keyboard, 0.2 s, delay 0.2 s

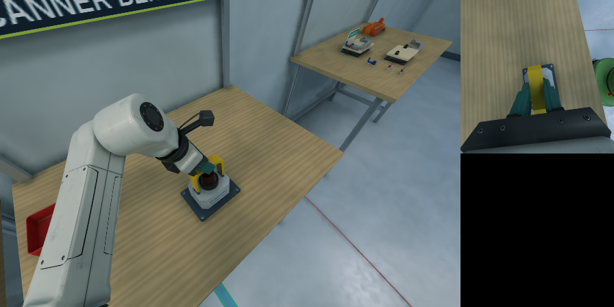R -66 381 275, 36 88 31, 65 0 -76, 27. Base. Head -26 51. Camera 1393, 0 78 63, 100 0 0

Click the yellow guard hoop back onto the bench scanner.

> d3 f5 s2 i2 j2 x27
